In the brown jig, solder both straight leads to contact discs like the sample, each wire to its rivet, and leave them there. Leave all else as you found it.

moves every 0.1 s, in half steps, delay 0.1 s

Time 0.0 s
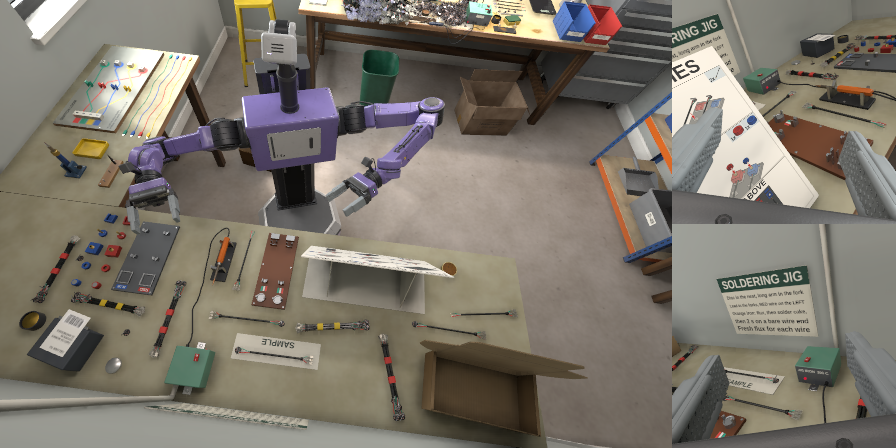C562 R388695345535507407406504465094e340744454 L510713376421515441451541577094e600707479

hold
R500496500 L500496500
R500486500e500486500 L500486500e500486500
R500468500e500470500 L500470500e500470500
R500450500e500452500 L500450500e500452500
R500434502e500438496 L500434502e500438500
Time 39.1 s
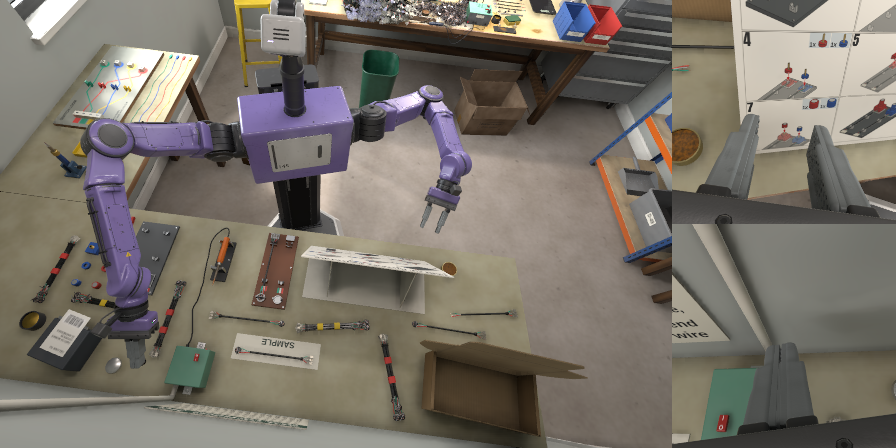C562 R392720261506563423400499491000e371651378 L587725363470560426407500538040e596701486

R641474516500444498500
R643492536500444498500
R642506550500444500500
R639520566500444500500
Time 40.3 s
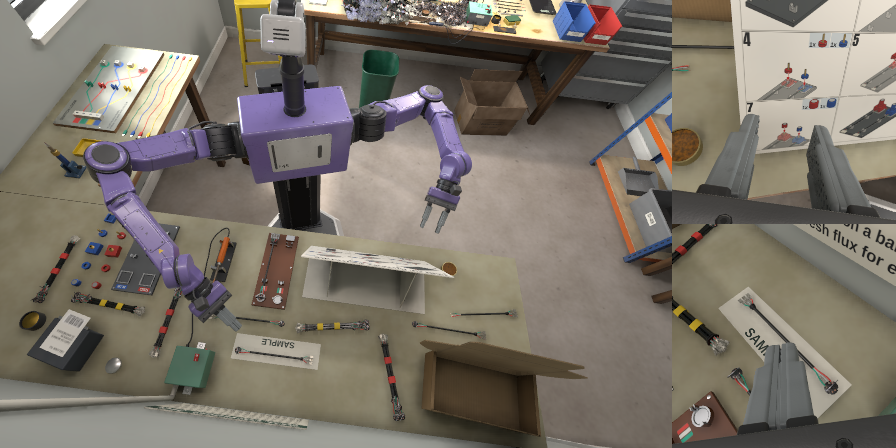C562 R447730289562563454441499419000e361671376 L587725363470560426407500538040e596701486

R577556597500444498500
R575556597502444498500
R571556593502444500500
R564560586502448500500
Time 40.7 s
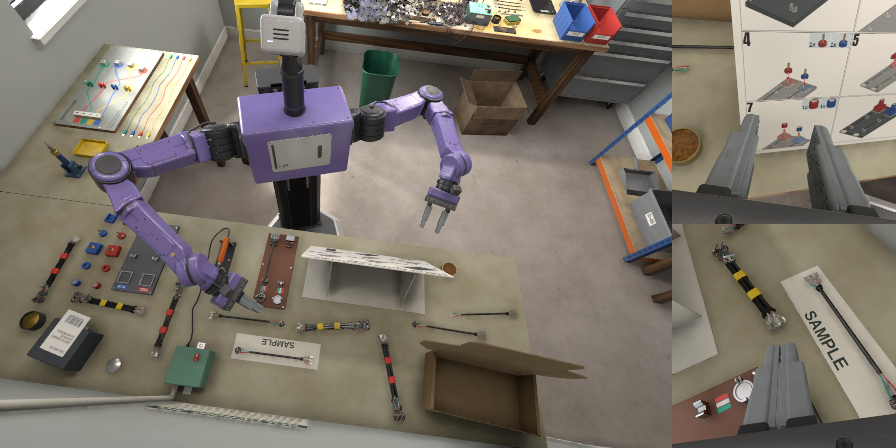C562 R458738303573563474466500406000e361678373 L587725363470560426407500538040e596701486

R553562574500454500500
R538562555500468498500
R525558536500478498500
R513542519
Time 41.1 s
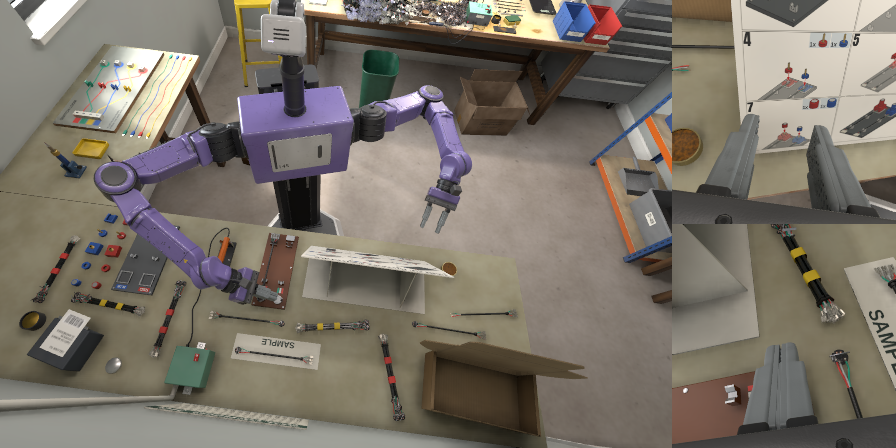C562 R466747313577563489486500401000e364682369 L587725363470560426407500538040e596701486

hold
hold
hold
hold
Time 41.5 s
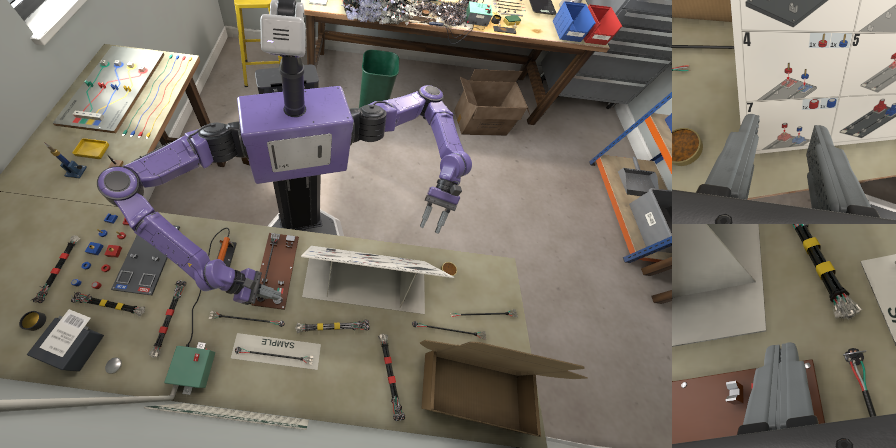C562 R466750314578563491488500401000e364683368 L587725363470560426407500538040e596701486

hold
R500514502
R500526502
R500536502
R500538502
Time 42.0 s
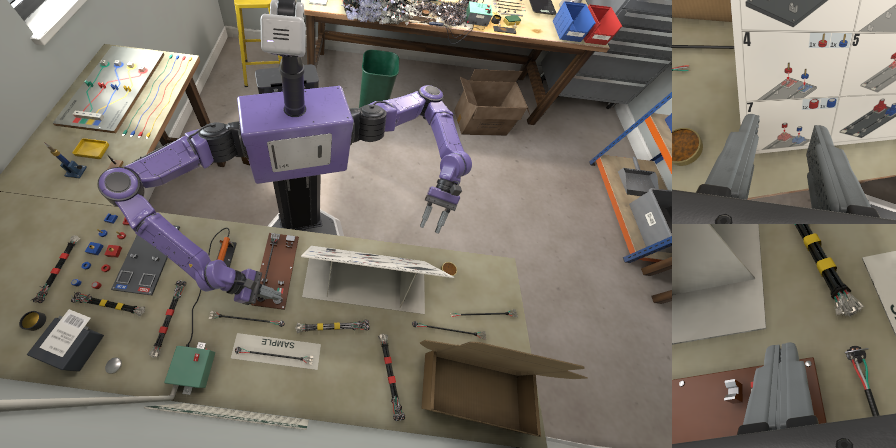C562 R466753314577563491488500401000e365685368 L587725363470560426407500538040e596701486

R500536502
R500528500
R500520500
hold
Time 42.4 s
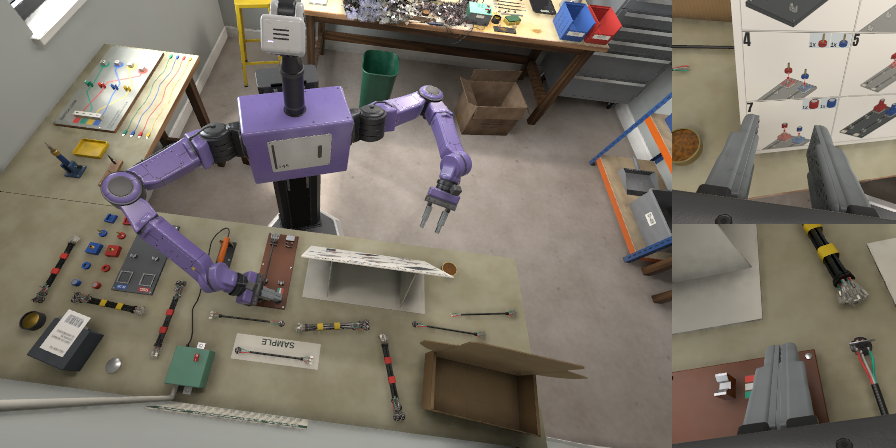C562 R466758314578563491488500401000e365687367 L587725363470560426407500538040e596701486

hold
hold
hold
hold
R500498502500500502514
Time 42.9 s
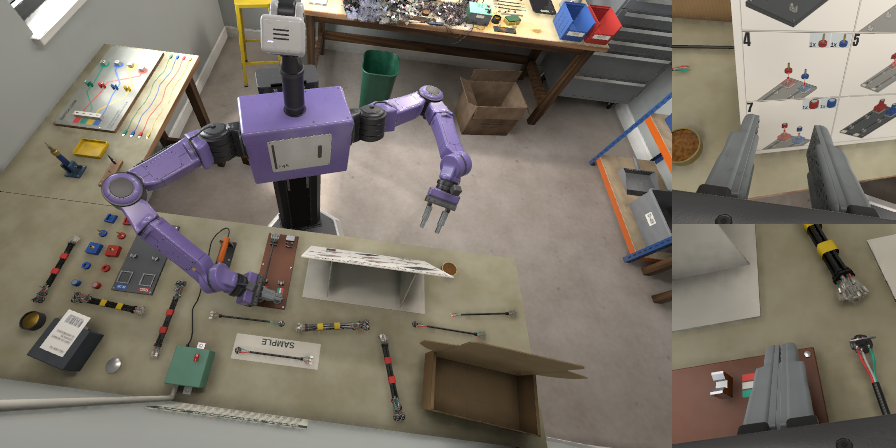C562 R466758314577563491488500401000e365687367 L587725363470560426407500538040e596701486

hold
R500498500
hold
R500492498
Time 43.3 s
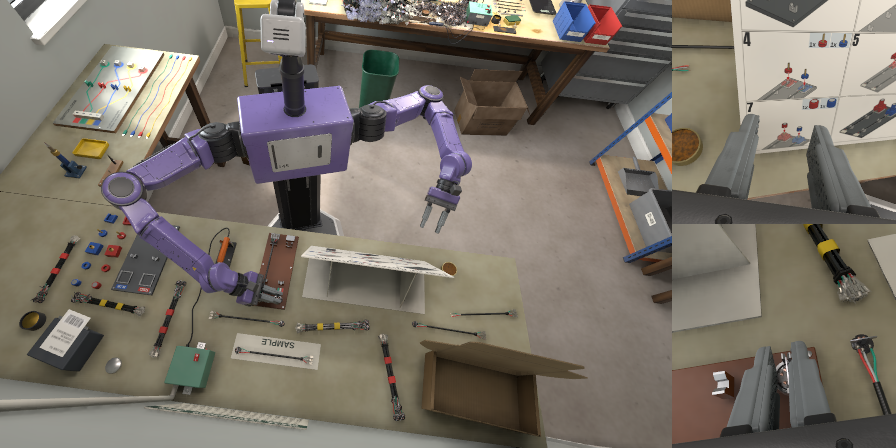C562 R466758314577563491488500401014e366686367 L587725363470560426407500538040e596701486

R500480500
R494464500500502500500
R484450499500508500500e482474523
R464444497500518500500e467470542
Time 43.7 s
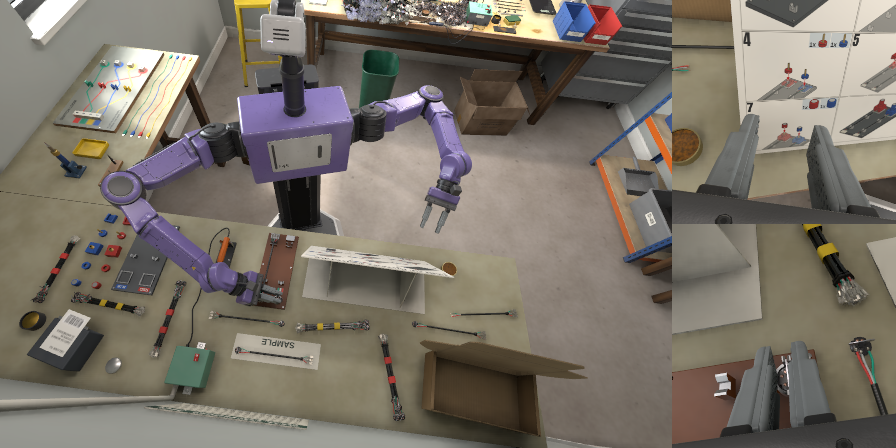C562 R466755314577563490488500401014e364685368 L587725363470560426407500538040e596701486

R441446494500528502500
R419452492500540504540
R405458493502546504540
R399462491502550504540
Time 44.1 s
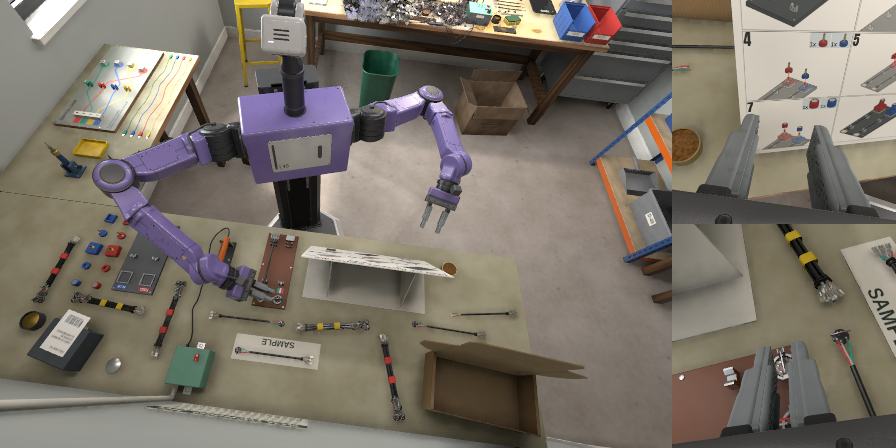C562 R457747313574564480474500404041e357681378 L587725363470560426407500538040e596701486

R397464489502552502518
R397468485502552504500
R394470481502554504500
R392474478502554504500
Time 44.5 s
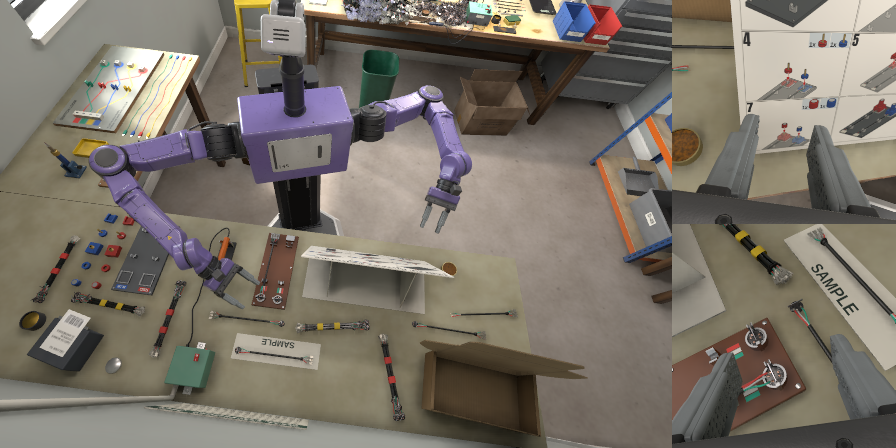C562 R442742312565565462450500414072e349692394 L587725363470560426407500538040e596701486

R388476474502556504500
R384480470502556504500
R381484468504556504500
R379488464504556504500
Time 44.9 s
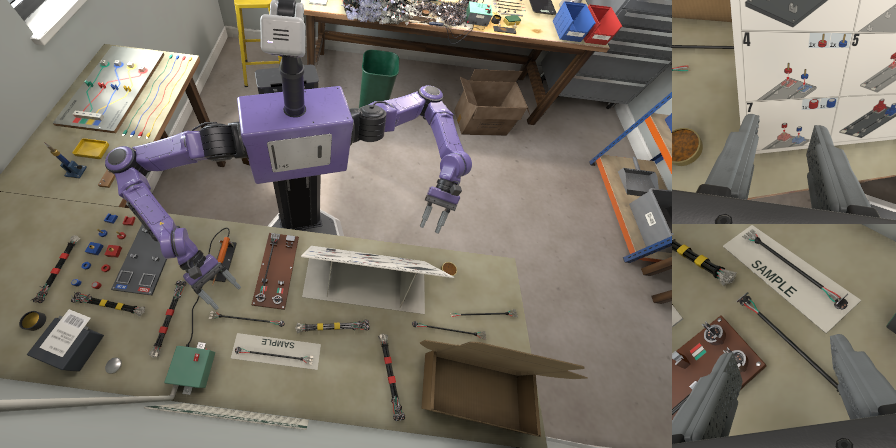C562 R426738308552567446428500431072e348706406 L587725363470560426407500538040e596701486

R379492460504556504500
R379496454504556504500
R378500450504556504500
R378504446504554504500
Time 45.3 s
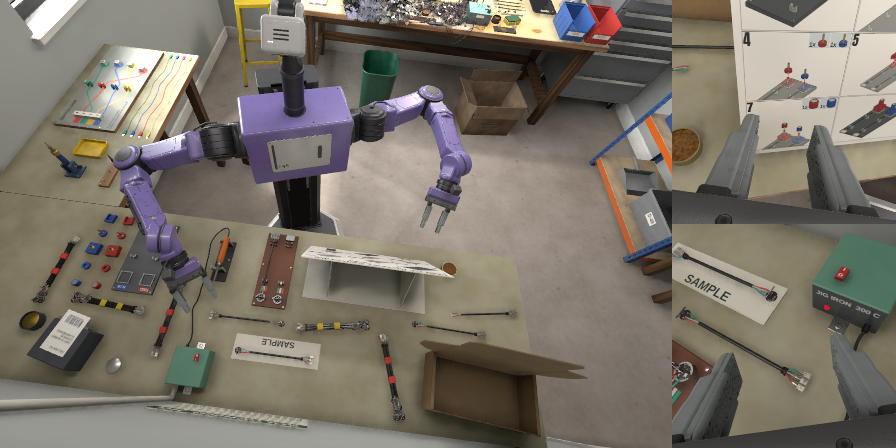C562 R409737302534568436412501453072e348709410 L587725363470560426407500538040e596701486

R378508444504554504500
R378512440504554504500
R377516436504554502500
R377518432504554502500
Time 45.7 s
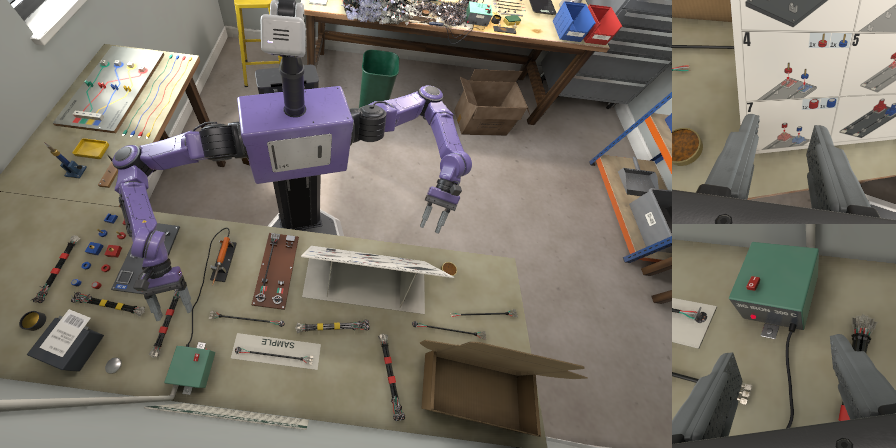C562 R391738294515570431402500479072e348707407 L587725363470560426407500538040e596701486

R379520428504554502500
R379524426504554502500
R378528422504554502500
R376528423504554500500
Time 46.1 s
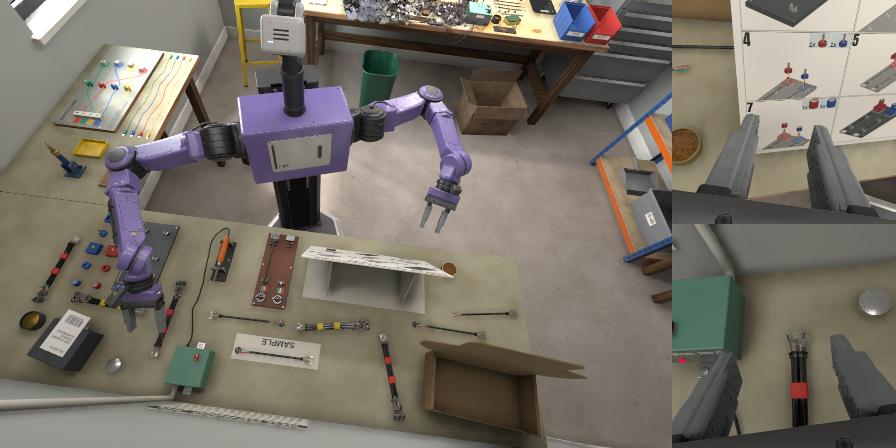C562 R373741283496572431400500507072e348698399 L587725363470560426407500538040e596701486

R376528421504554500500
R387530426504550500500
R401536433502544502500
R426542447502534502500
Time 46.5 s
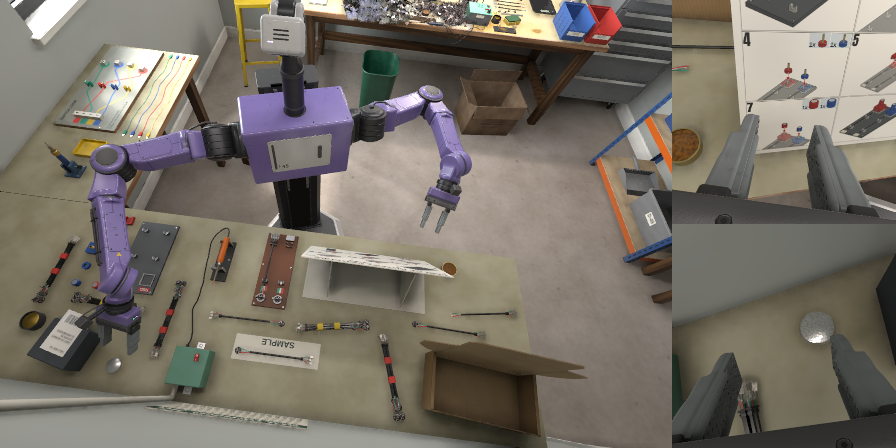C562 R355746272478574436406501533072e353682385 L587725363470560426407500538040e596701487

R451548463500524500500
R475544480
R489530491500506500500
R496516496
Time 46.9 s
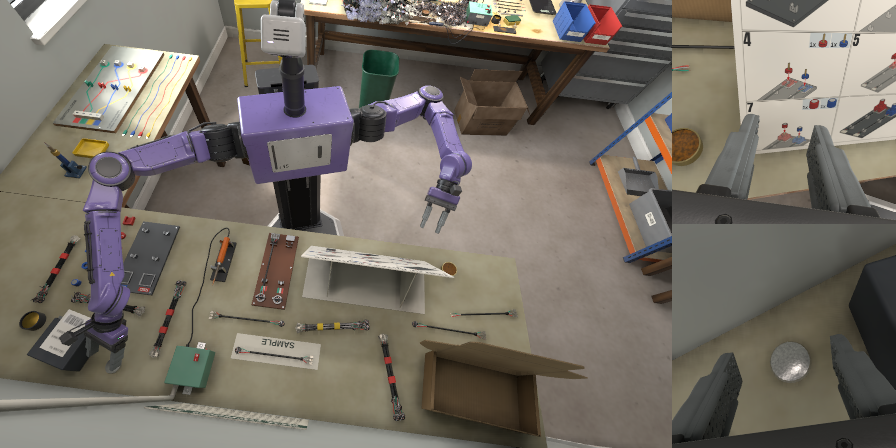C562 R347753266470574440411500545072e358680377 L587725363470560426407500538040e596701486

hold
hold
hold
R497516492
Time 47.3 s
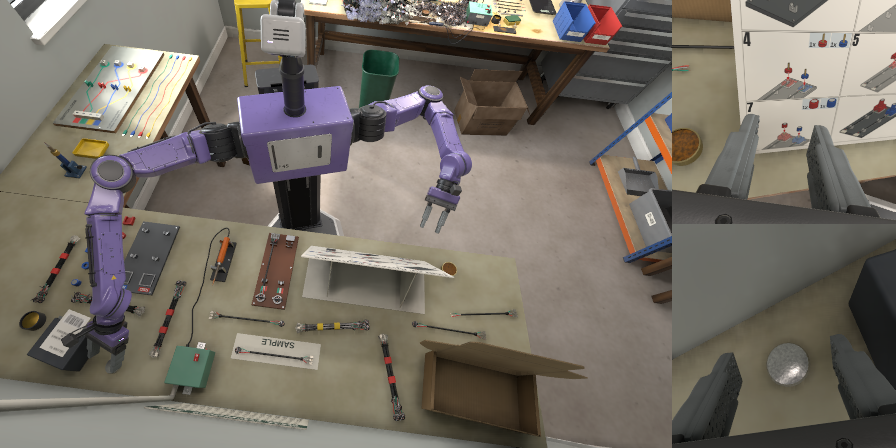C562 R347754266470574440411500545072e359680376 L587725363470560426407500538040e596701486

R493532484500500500485
R490548479
R490556479
R495552484
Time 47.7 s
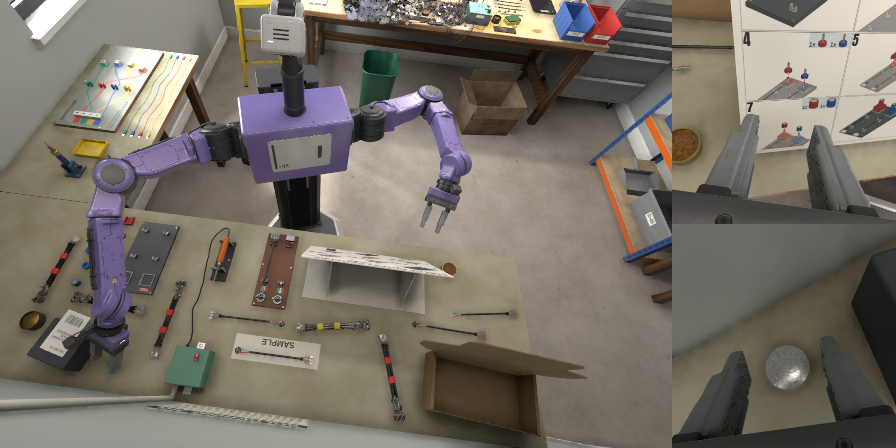C562 R346759264470574441411500545057e362682372 L587725363470560426407500538040e596701486

R497544492
R498528496
hold
hold
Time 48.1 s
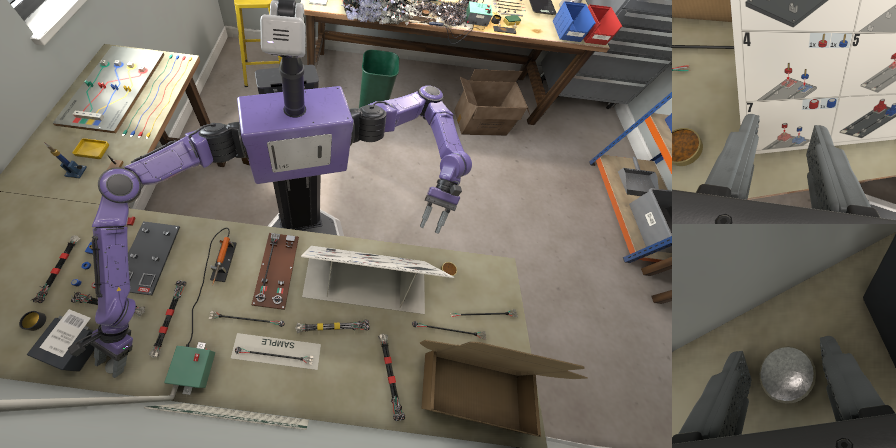C562 R345765262470574440411500545057e364684369 L587725363470560426407500538040e596701486

hold
hold
R500500500500500500495
hold
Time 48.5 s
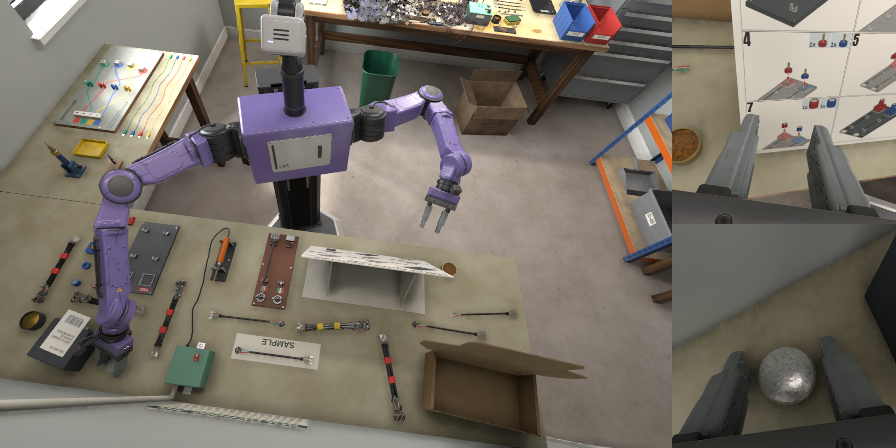C562 R345765262470574440411500545052e364684369 L587725363470560426407500538040e596701486

R500500500500500500495
hold
R500500500500500500495
hold
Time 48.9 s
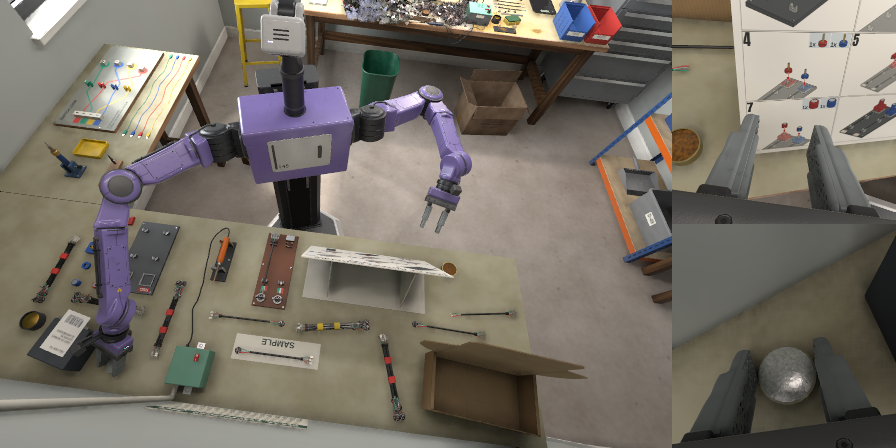C562 R345765262470574440411500545045e364684369 L587725363470560426407500538040e596701486

R500498500
R500486500
R500472500500500500495
R504452502
R510436505
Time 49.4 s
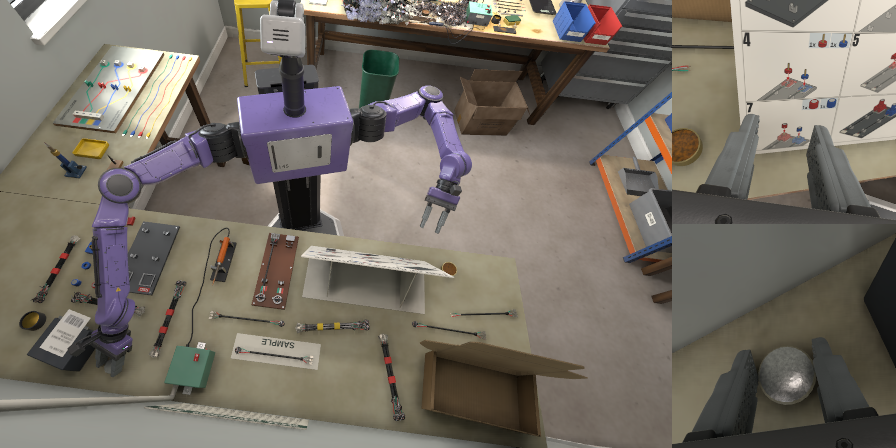C562 R345763262470574441411500545045e363683370 L587725363470560426407500538040e596701486

R527424510500498500500
R545416519500496500500
R568412527500492500500
R589408534500490500500
